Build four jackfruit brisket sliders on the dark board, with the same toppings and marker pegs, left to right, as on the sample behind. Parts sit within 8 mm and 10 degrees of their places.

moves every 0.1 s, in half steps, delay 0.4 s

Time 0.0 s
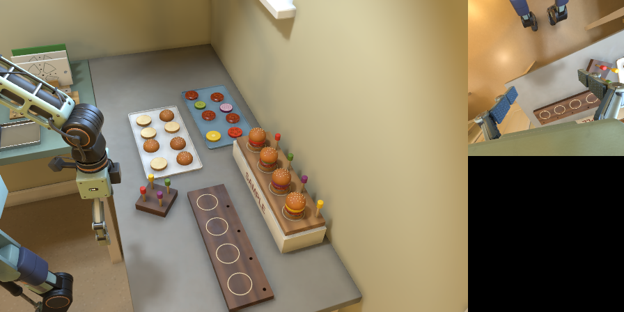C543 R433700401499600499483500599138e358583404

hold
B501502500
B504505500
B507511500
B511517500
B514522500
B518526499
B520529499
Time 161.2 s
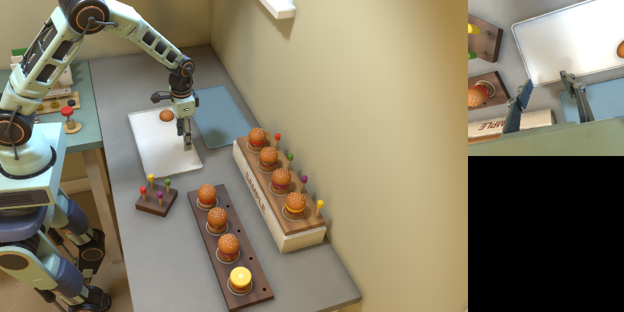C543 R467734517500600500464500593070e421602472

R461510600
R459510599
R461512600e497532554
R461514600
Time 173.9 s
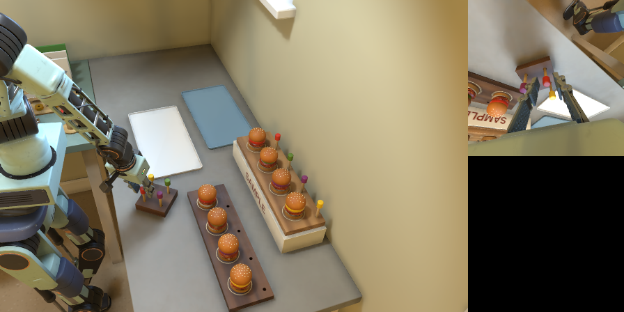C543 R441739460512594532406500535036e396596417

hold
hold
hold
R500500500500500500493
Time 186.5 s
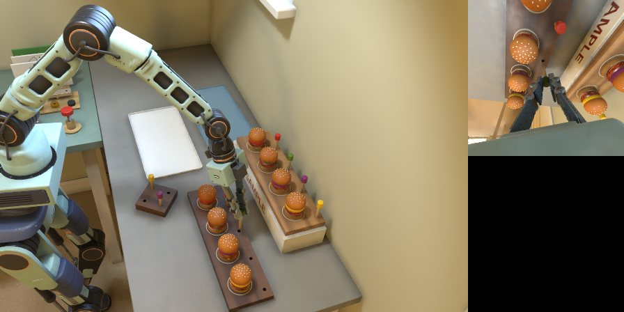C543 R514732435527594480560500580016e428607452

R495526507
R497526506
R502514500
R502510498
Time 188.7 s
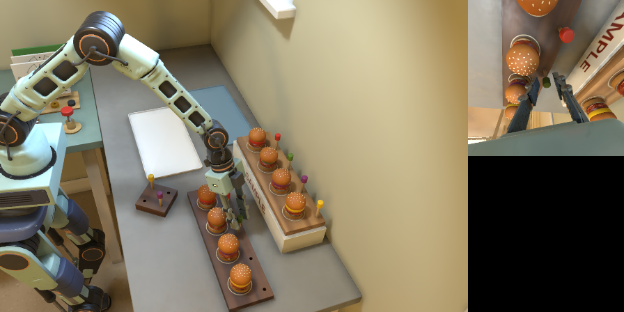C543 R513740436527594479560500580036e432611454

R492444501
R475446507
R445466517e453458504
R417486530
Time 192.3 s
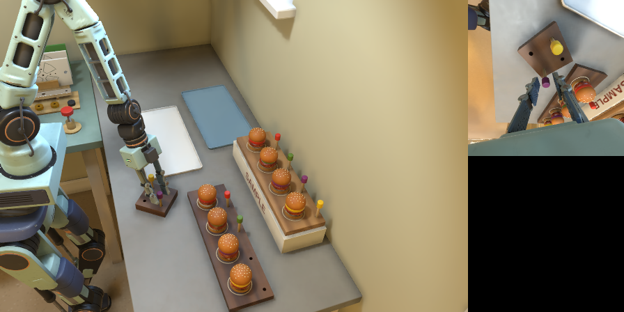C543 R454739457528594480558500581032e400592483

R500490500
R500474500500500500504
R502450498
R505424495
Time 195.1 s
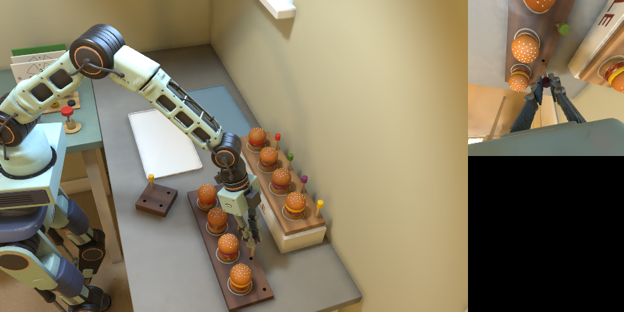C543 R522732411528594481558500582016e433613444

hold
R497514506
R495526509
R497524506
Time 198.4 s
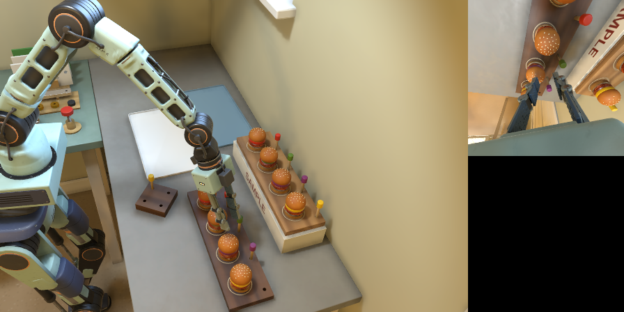C543 R504727427529594480558499581036e420600455

R415502568500502502500
R414502569500502502500
R412502569502504502500
R413502567
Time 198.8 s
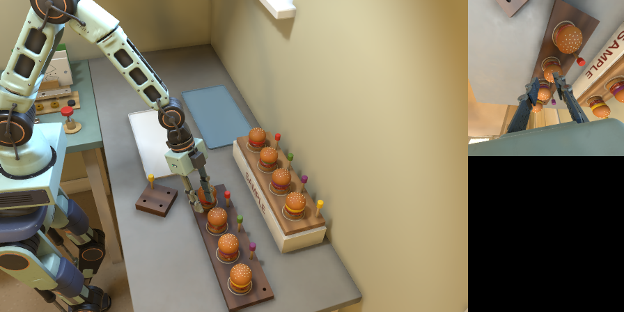C543 R483727443528594480560499580036e406592468

R415502566500502502500
R415502566500502502500
R426508559
R439514547
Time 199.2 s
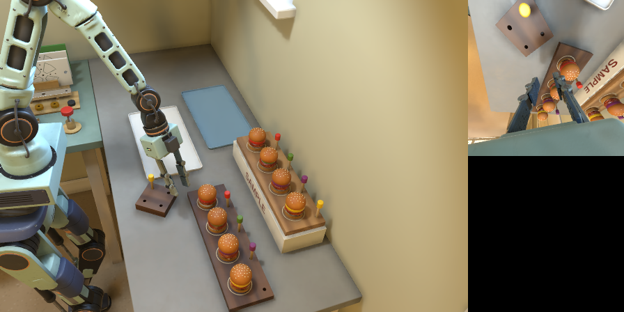C543 R467727456528594479561499579036e396589475

R464516530
R484512514
hold
R500502500
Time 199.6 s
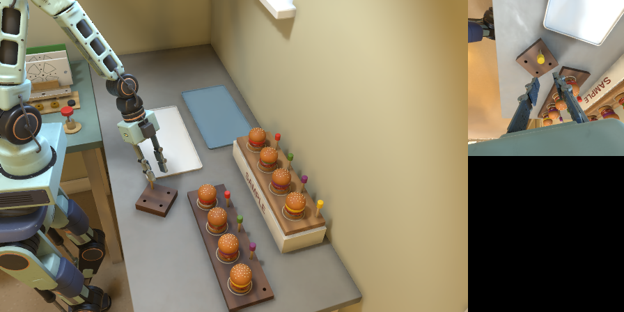C543 R448728471528594479562499578036e382586482

hold
hold
R502510500
R502524500
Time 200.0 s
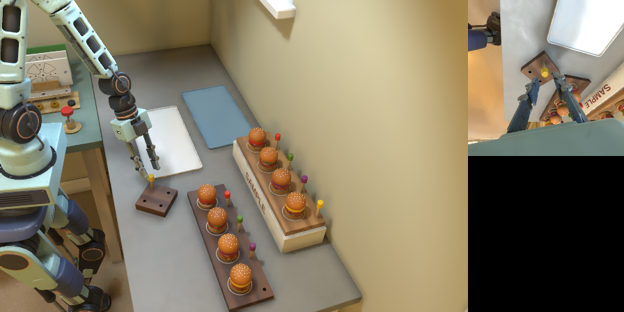C543 R445730474527594478563500578036e382587484

R500536500500502502500
R500540500
R500532500
R500518500
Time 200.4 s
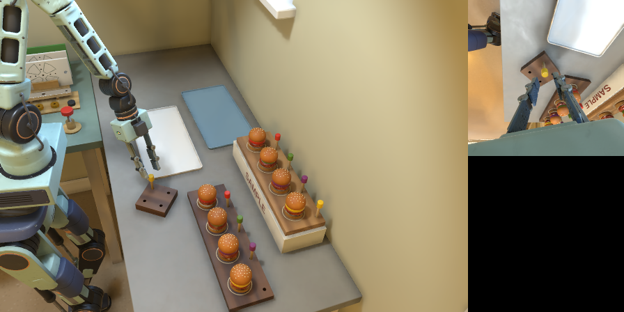C543 R445731474527594479562500578036e384588487

hold
hold
hold
R500500500500500500476
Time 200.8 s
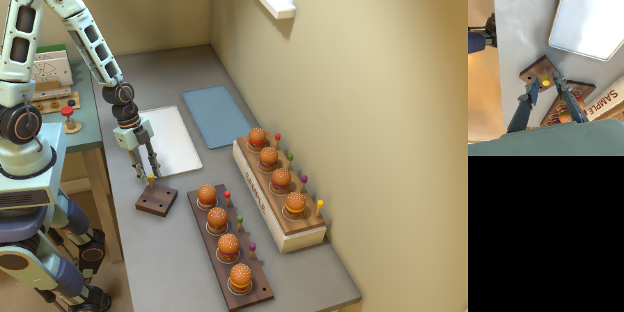C543 R445738474526594478563500578036e389592493

hold
hold
hold
hold
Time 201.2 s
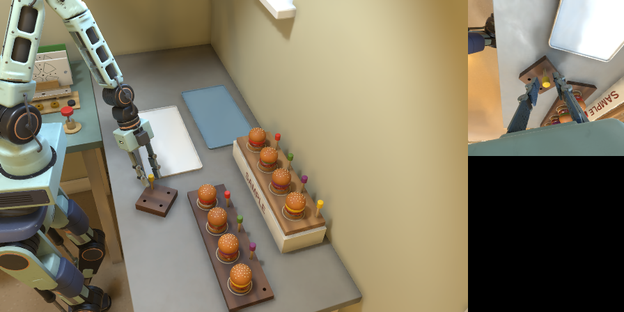C543 R445739474526594479563500578036e390593494

R500500500500500500493
hold
R500500500500500500504
Re503498494
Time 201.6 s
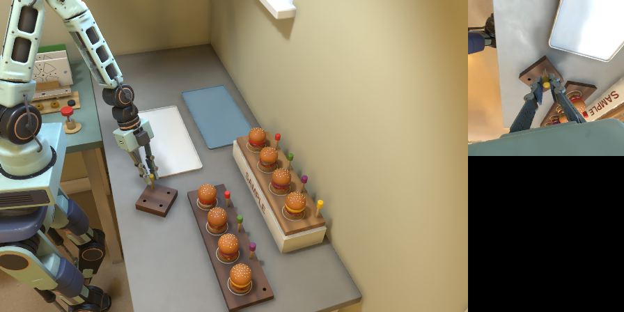C543 R445739474526594478563500578016e390593494

R500492500e500492482
R500478500e488480466
R500454500e471468442
R500428500e453458411
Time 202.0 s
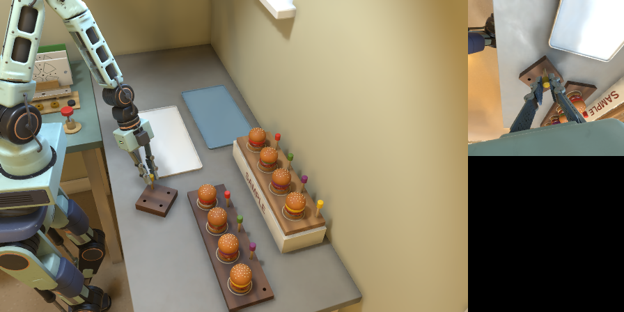C543 R445739474526594479563500578016e390593494

R503412496
R509408489
R523416475
R546432456498500500500
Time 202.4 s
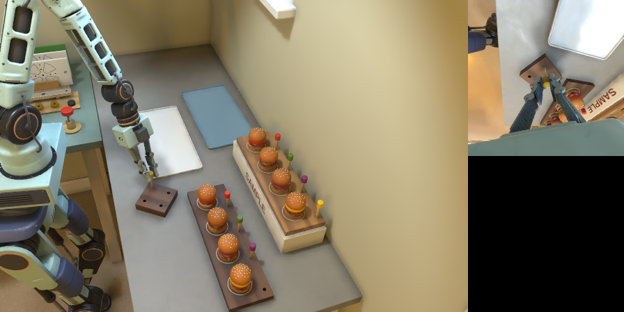C543 R445734474526594479563500578016e387589486

R565452438
R574468429
R576482427
R576490425
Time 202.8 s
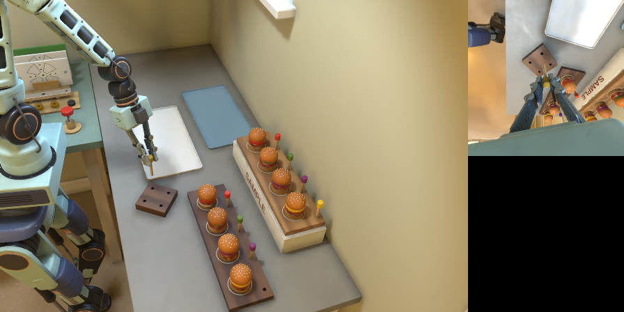C543 R447715472526594479563500578016e375582464

R578494426
R579494424
R576496425
R576496425
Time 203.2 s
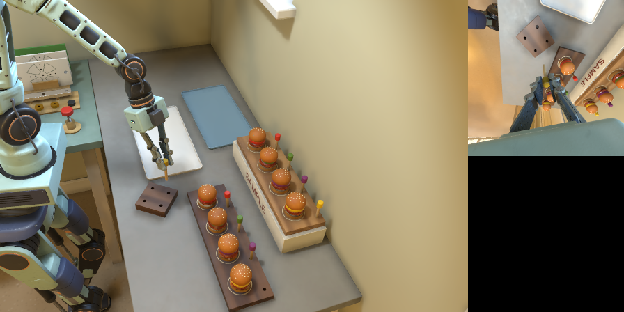C543 R462707457526594479563500578016e378582463

R578496426
R578498426
R576498425
R574500425499500496500
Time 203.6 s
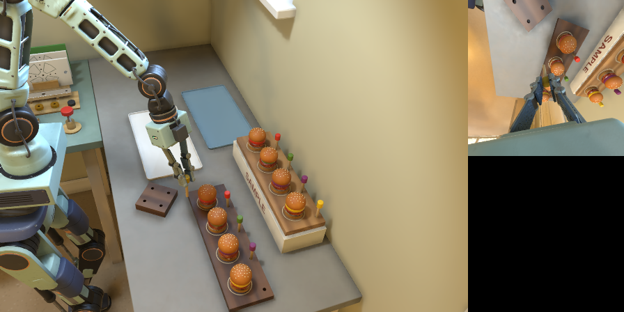C543 R480706439525594479563501578016e395587468

R574502427
R576506425
R576512427
R576518425
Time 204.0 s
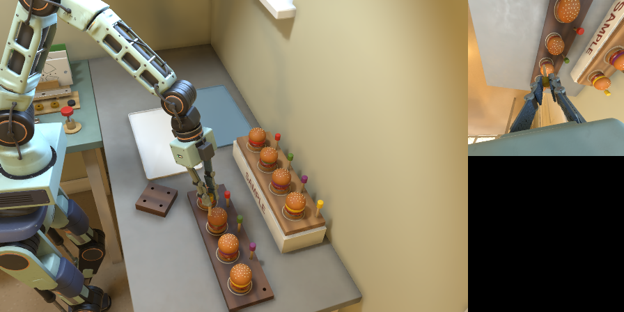C543 R495706424525594479563501578016e407592465

R574526427
R571538433
R562552440
R553572450
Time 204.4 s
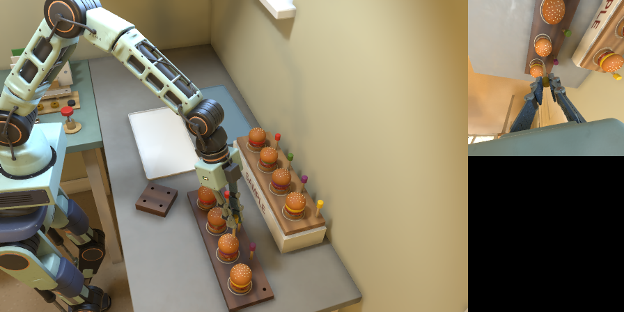C543 R511708408526594479563500578016e421601457

R537578464
R520570484
R506548497
R500526502
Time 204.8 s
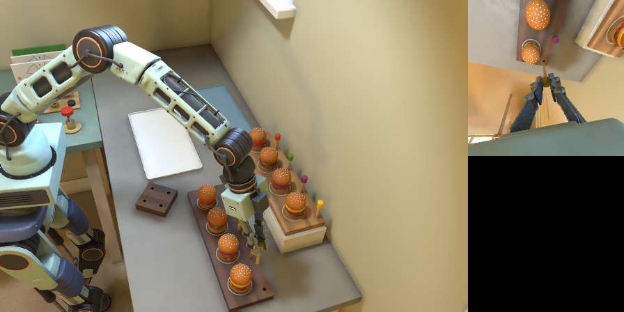C543 R527718391526594479563500578016e438620444

R498510502
R500502502
hold
R500502500
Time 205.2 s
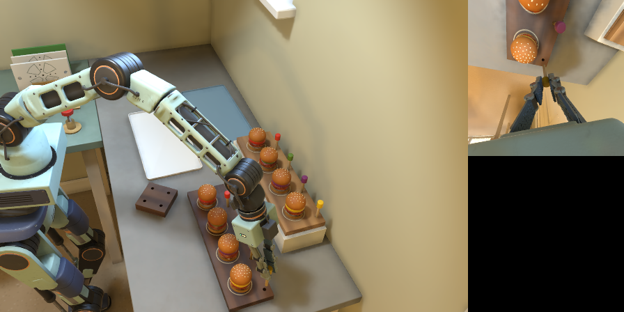C543 R531731388527594479563500578016e442627442

hold
hold
hold
R496512503
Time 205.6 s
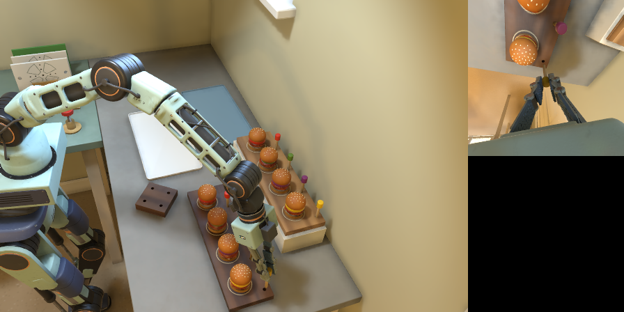C543 R531732388527594479563500578016e442627442

R493526505
R497524504
R502514500
R502510498
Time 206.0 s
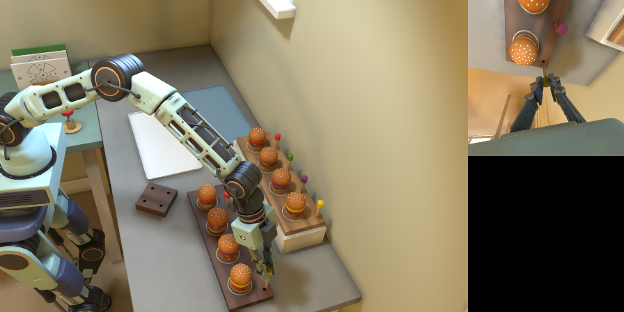C543 R530732388527594479563500578016e442627442

R500514498
R500516500
R500514500
R500510500
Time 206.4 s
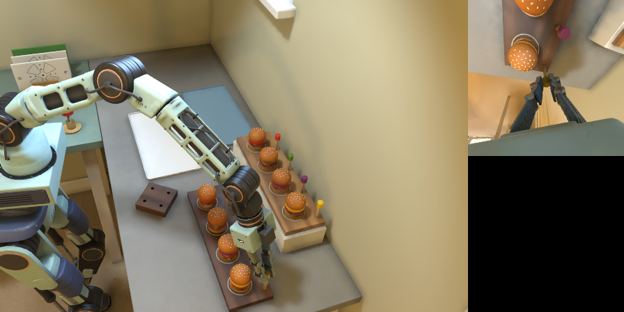C543 R530737388527594479563500578016e443629442

R500506500
R500504500
hold
hold
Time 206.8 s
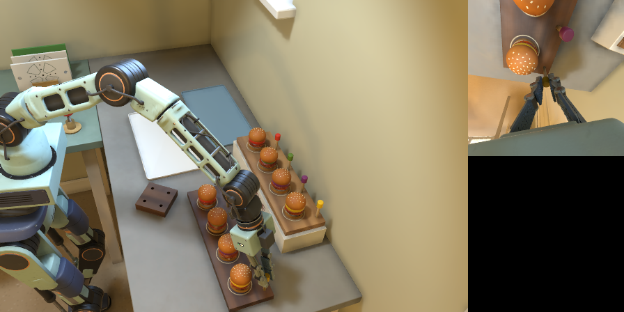C543 R530740388527594479563500578016e444630441

hold
R500502500500500500520
hold
hold
hold
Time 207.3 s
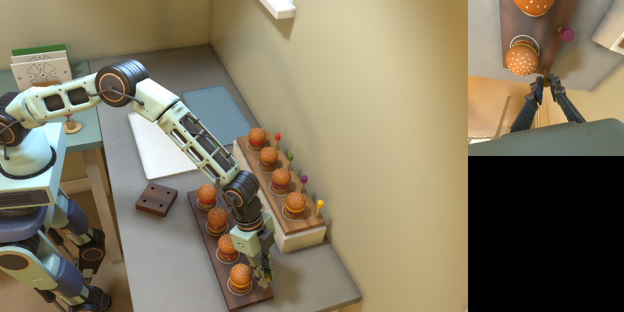C543 R530740388527594479563500578016e444630441

hold
hold
R500492500
R498476500
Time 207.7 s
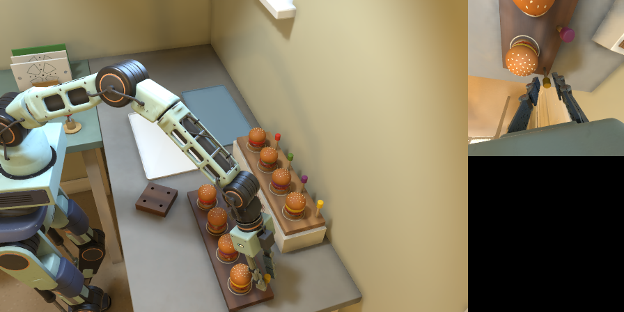C543 R530741388527594479563500578036e444630441

R496452503
R489428509
R478412517
R466410526
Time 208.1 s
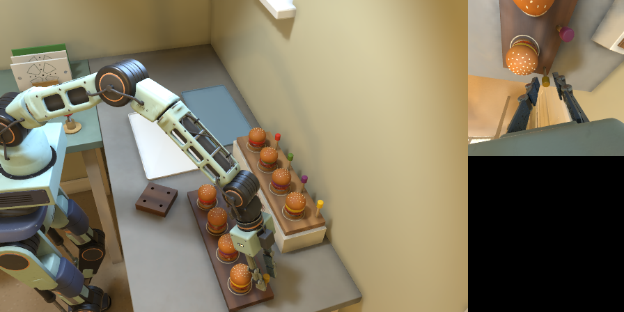C543 R530738388527594479563500578036e443629442

R460424531
R460446531
R471470524
R486486512
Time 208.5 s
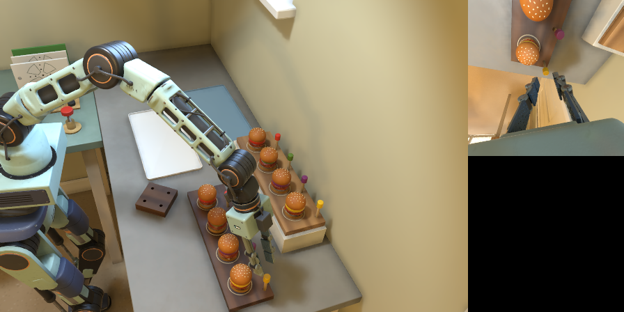C543 R526721392527594479563499578036e436617446

R496496503
hold
hold
hold
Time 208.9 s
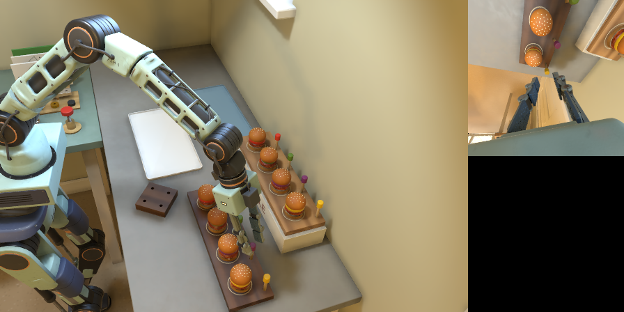C543 R519713397527594478563500578036e430609450

hold
hold
hold
hold
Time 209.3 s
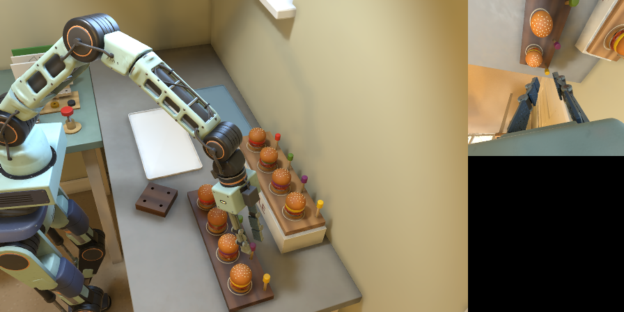C543 R519712397527594479563500578036e430608450

hold
hold
hold
hold
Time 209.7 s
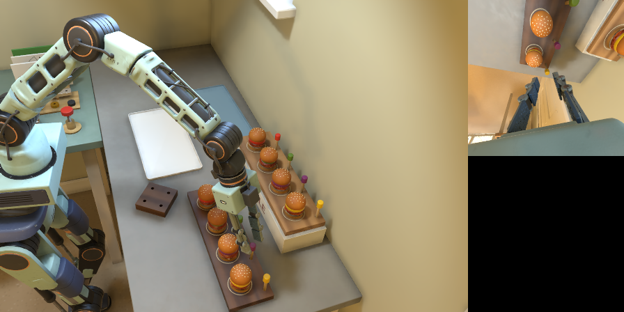C543 R519712397527594479563500578036e430609450

done
